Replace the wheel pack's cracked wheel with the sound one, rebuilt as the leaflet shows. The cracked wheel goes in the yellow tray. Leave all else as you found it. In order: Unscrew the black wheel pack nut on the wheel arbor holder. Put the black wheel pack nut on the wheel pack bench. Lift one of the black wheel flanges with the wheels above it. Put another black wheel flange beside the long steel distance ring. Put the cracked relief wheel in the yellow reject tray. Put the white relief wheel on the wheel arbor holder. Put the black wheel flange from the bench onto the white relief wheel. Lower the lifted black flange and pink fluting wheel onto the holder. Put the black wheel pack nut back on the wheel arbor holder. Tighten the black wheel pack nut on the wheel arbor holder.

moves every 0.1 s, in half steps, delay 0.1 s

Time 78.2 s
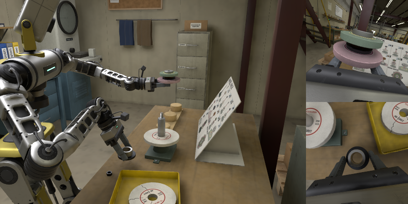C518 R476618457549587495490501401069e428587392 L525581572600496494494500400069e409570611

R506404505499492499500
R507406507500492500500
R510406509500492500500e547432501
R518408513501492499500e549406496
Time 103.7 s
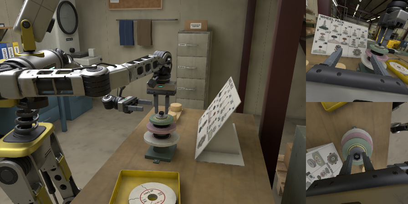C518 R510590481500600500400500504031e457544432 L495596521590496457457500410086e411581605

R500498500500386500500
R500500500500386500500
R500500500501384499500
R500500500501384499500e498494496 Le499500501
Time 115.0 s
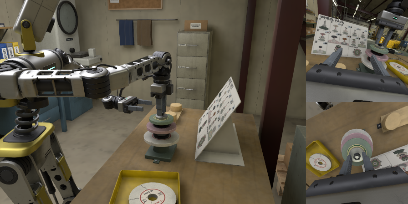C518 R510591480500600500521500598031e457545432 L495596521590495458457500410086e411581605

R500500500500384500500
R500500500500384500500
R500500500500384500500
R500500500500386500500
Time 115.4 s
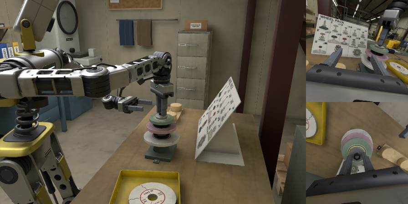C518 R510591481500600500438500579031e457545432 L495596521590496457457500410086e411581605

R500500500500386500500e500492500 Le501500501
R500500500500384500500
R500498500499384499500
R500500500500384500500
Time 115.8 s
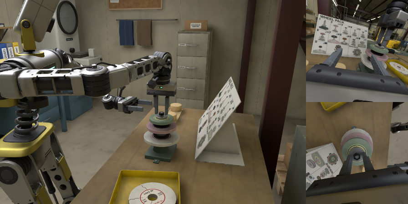C518 R510591480500600500400500504031e457544432 L495596521590496457457500410086e412581605

R500502500500384500500
R500502500500384500500e499496499
R500500500500384500500
R500498500501386499500
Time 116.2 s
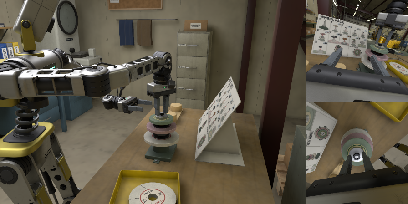C518 R510591481500600500433500426031e457544432 L495596521590496457457500410086e412581605

R500500500501386499500
R501500499500392500469e499492499
R500500500500434500500
R500498500500478500500
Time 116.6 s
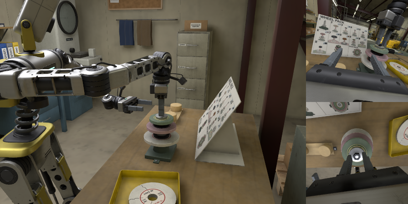C518 R510591481500600500506500400019e457543431 L495596521590495458457500410086e412580605

R500498500500498500500
R500500500500510500500
R500500500500550500500
R500500500500594500500
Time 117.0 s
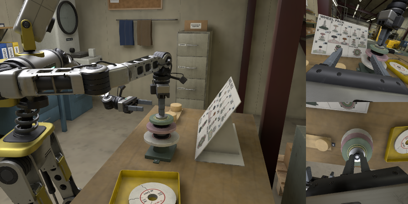C518 R510591481500600500502500400018e457543432 L495596521590496458457500410086e412581605

R500500500500612500500
R500500500500614500500
R500500500500616500500e500496500
R500500500500616500500
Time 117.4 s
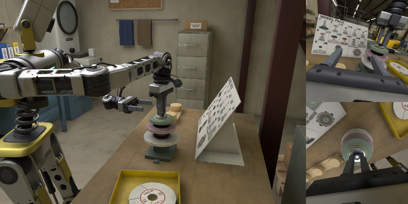C518 R510591481500600500428500431018e457544431 L495596521590496457457500410086e412581605

R500500500499616501500
R500500500499616501500
R500500500500616500500
R500500500500616500500e497498497
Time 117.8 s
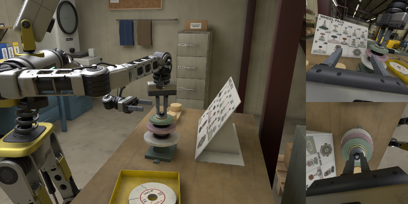C518 R510591481500600500401500511018e457545432 L495596521590496457457500410086e412581605

R499500499500616500500
R499500499500616500500
R499498499500614500500
R500498500500614500500e500500500
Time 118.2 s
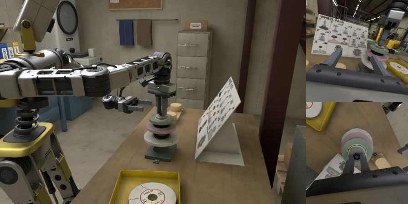C518 R510591481500600500444500583018e457545432 L495596521590496458457500410086e412581605

R500498500500616500500
R500498500500616500500
R500498500500616500500e501500499
R500498500500616500500
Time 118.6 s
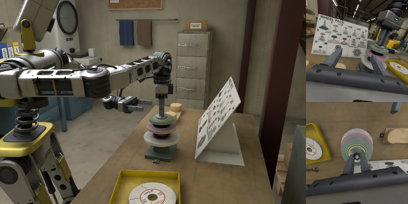C518 R510591480500600500527500596018e457545432 L495596521590496458457500410086e412581605

R499498501500616500500
R499498501500616500500e500500500
R499498501500616500500
R500498500500614500500
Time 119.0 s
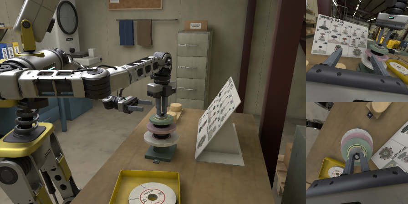C518 R510591480500600500591500541018e457546432 L495596521590496457457500410086e412581605

R500498500500614500500
R500498500500608500500e500500500
R500498500500568500500
R500498500500524500500
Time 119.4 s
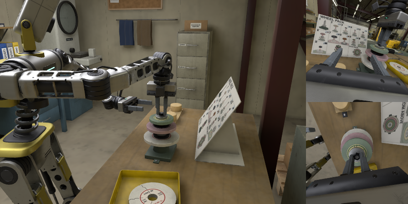C518 R510591480500600500593500463018e457546432 L495596521590496457457500410086e412581605

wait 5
R500496500
hold
hold
R500496500500500500513
R500496500500498500500
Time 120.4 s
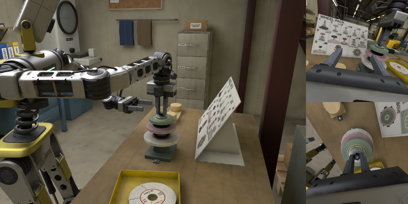C518 R510591480500600500591500459018e457547432 L495596521590496458457500410086e412581605

hold
R499500501500490500500
R499502501500450500500
R500502500500408500500
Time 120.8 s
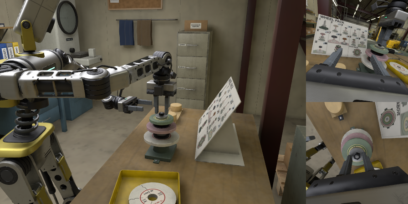C518 R510591481500600500597500475031e457546432 L495596521590496458457500410086e412581605

R500502500500388500500
R500500500500384500500e500492497
R500500500500384500500
R501500499500384500500
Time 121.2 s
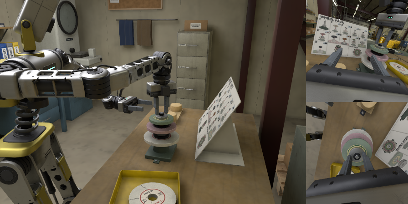C518 R510591481500600500582500557031e457545432 L495596521590495458457500410086e412580605

R501502499500384500500
R500500500500386500500
R499500499500386500500e500492500 Le500502500
R499500499500384500500
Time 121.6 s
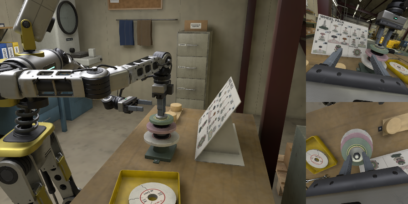C518 R510591481500600500510500599031e457545432 L495596521590495458457500410086e412581605

R500498500500384500500
R501498501500384500500
R501500501500384500500e499496501
R500500500500384500500
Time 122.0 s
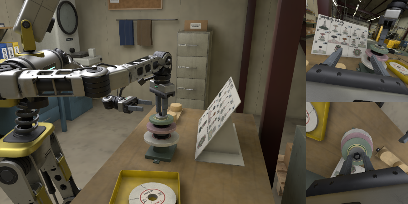C518 R510591481500600500430500572031e457545432 L495596521590495458457500409086e411580605

R500500500500386500500
R500500500500386500500
R500500500500384500500e500494497 Le501500501
R500500500501384499500
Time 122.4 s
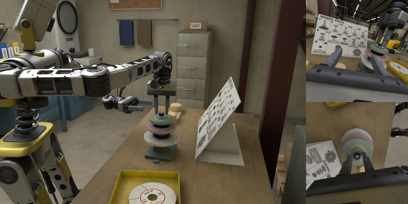C518 R510591481499600500400499493031e457544432 L495596521590496457457500410086e412580605

R500500500501384499500
R500500500500384500500
R500500500499384499500e499496499
R499500501500384500500
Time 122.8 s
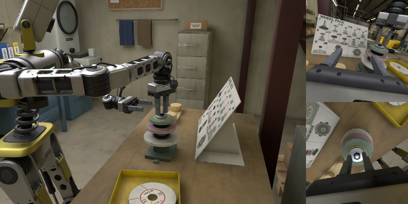C518 R510591481500600500441500419031e457544432 L495596521590496457457500410086e412581605

R499500499500386500500
R500500500500394500469
R500500500500434500500
hold
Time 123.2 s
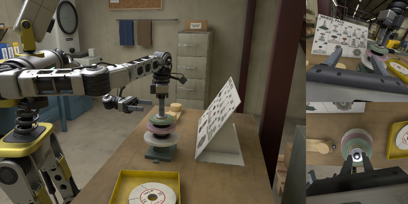C518 R510591480500600500508500400018e457544432 L495596521590496457457500410086e412581605

hold
R500500500500510500500e500492500
R500500500500550500500e498494496
R500500500500590500500 Le496502499
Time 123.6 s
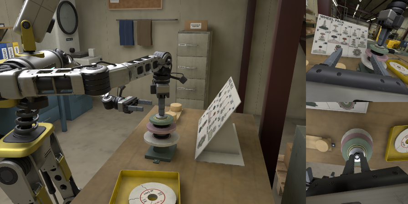C518 R510591481500600500493500400018e457543432 L495596521590495458457500410086e412580605

R500500500500608500500
R500500500500612500500
R500500500500614500500e501498501
R500500500500614500500
